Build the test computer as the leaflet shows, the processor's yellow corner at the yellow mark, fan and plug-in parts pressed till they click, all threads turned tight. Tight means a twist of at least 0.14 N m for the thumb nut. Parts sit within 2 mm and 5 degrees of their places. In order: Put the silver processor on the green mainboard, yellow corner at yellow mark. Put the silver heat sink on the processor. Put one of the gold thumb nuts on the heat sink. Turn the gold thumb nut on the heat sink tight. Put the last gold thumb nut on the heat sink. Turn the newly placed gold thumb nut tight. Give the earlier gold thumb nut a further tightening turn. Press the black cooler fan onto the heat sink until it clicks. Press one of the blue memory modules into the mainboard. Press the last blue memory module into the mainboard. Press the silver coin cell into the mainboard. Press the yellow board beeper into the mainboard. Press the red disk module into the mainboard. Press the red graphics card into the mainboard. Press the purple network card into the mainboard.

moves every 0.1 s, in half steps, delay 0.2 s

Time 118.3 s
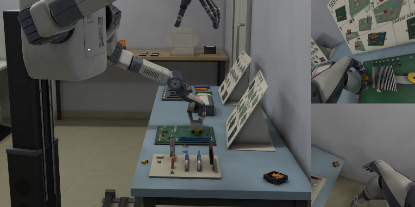C513 R531522614500600500596500472096t515488623i521606624m504606625r487607622l472604602e490487540 L546644790500600500410500456024t515473624i524434626m507434625r490460566l478461560e450561764

Lt500495500i500506500m500505500
Lt500501500i500502500m500506500
Lt500501500m500504500
Lt501487496i499508497m499506497r500500499l501499499
Lt502475491i498513495m499510494r500500497l501499497
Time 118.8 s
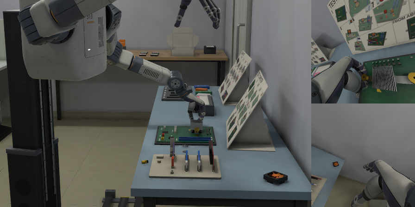C513 R531522614500600500596500472096t515488623i521606624m504606625r487607622l472604602e490487540 L546644790500600500410500456017t515471625i524439626m507439627r490460566l478461560e450561764

Lt502474490m499510494
L498498500500504500500t502477492i498511496m500509496r500500497
L500498498500520500500r500500497l501500498
L500500500500538500500i497512496m500510495l501499498e522454525
L500500500500550500500t503476491i497513495m499512495r500500497l500500498e521462519
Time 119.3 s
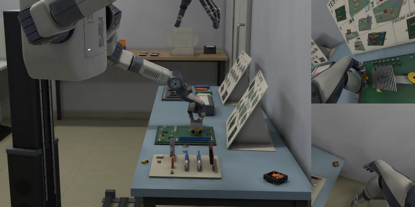C513 R532522614500600500596500472096t515488623i521606624m504606625r487607622l472604602e490487540 L546644790500600500410500457013t515468624i524440625m506439625r490460563l479460557e450561764

L500498500500552500500i497514495r500499497l500500498
L500498500500552500500t501475490l500500498
L500498500500556500500i497515494r500499497l500499498
L500498500500564500500t498475490m500510495l500499498
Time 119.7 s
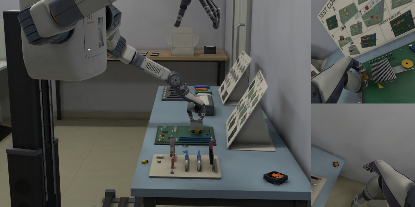C513 R531522614500600500596500472096t515488623i521606624m504606625r487607622l472604602e490488540 L546644790500600500401500484012t518467624i524440626m506441625r490460560l479460554e454555768

L500498498500572500500t497474489i497517494m500510495r500499498
L499498496500576498500t495473488i497518493m500510495l500499499
L499498496500566498500r500499499l500499499
L499498496500542500500t494473488r499498499
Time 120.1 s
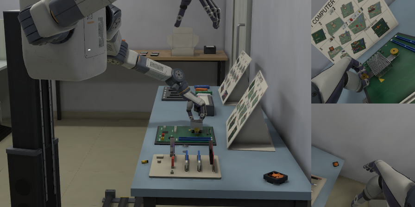C513 R531522614500600500596500472096t515488623i521606624m504606625r487607622l472604602e490488540 L546644790499600500403499524010t521465624i524439626m505442624r490459557l478459552e458562764

hold
Lt493473488
hold
L500498498500500500500t492473488
